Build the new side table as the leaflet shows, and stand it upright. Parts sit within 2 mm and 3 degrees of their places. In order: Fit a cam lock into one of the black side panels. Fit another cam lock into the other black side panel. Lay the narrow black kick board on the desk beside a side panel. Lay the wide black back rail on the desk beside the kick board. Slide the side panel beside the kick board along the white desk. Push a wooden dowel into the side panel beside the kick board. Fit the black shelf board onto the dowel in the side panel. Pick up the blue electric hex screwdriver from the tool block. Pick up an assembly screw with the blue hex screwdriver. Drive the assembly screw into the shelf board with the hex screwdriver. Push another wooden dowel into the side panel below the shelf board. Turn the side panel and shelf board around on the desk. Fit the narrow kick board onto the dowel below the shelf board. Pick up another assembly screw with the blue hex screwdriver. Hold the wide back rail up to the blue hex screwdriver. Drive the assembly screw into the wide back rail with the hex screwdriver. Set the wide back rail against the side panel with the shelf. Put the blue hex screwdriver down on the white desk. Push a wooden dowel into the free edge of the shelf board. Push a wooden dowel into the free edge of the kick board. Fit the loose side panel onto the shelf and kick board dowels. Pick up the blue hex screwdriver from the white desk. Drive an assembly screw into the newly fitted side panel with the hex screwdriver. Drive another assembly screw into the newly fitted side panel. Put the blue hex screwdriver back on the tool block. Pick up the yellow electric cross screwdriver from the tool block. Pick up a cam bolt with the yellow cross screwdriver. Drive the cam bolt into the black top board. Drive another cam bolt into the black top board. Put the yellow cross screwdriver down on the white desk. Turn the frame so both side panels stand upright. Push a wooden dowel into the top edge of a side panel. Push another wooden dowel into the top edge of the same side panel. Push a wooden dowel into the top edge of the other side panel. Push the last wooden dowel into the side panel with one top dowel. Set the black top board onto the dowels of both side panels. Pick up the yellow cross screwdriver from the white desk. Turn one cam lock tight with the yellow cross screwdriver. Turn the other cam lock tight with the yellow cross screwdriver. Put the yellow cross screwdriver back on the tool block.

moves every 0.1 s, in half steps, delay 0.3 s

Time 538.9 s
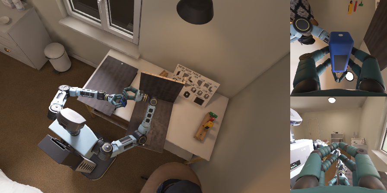C566 R489815391404486525525500597000t518493630i519507630m481509632r481490632e518864318 L485868391589473462540503592034t518527631i519477629m481476629r481527632e360877415

R497502497
R499502498
R499502498
R499502498
R496502498
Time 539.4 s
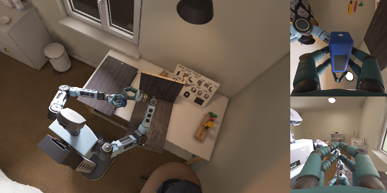C566 R489815391404486525525500597000t518493630i519507630m481509632r481490632e518864318 L485868391589473462540503591034t518527631i519477629m481476629r481527632e360877415

hold
hold
hold
Rt500501500
Rt500497500i500502499m500499498r500502498
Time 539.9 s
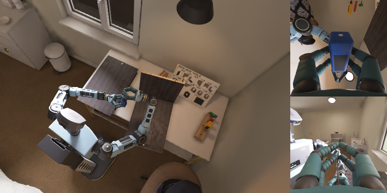C566 R489816391404486525525500597000t518493630i519507630m481509632r481490632e518864318 L485868391589473462540503591034t518527631i519477629m481476629r481527632e360877415

Rt500490500i500510500m500508499r500494499
Rt500485501i500515501m500513500r500488500
Ri500514501m500513500r500488500
Rr500492500
hold
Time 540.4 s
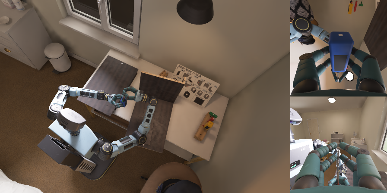C566 R489816391404486525525500597009t518487630i519512630m481512631r481487631e518864317 L485868391589473462540503591034t518527631i519477629m481476629r481527632e360877415

hold
R499500498
R502500496
R506500495
R518502493
R528504490
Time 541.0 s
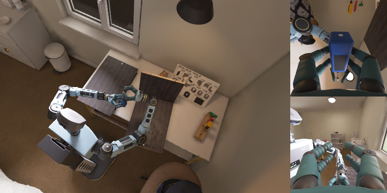C566 R489816391404486525525500597029t518478631i519523631m481523631r481477631e518864317 L485868391589473462540503591034t518527631i519477629m481476629r481527632e360877415

R542506485
R551506483
R552506485
R545506486
R528504490
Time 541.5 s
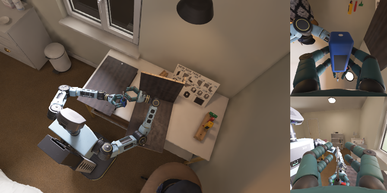C566 R495817390404486525525500597029t518478631i519523631m481523631r481477631e518864317 L485868391589473462540503591034t518527631i519477629m481476629r481527632e360877415

R512500493500500500500
hold
hold
hold
Rt500499500
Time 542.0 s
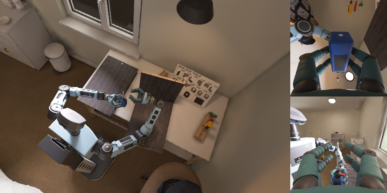C566 R502818388404485525525500597029t518478631i519523631m481523631r481477631e519862317 L485868391589473462540503591034t518527631i519477629m481476629r481527632e360877415

Rt500488502i500511502m500511502r500489502
Rt500464501i500536501m500535501r500465501
Rt500446491i500558490m500558490r500442490
Rt500446481i500559480m500559480r500441480
Rt500463480i500540480m500541480
Rr500480486
hold
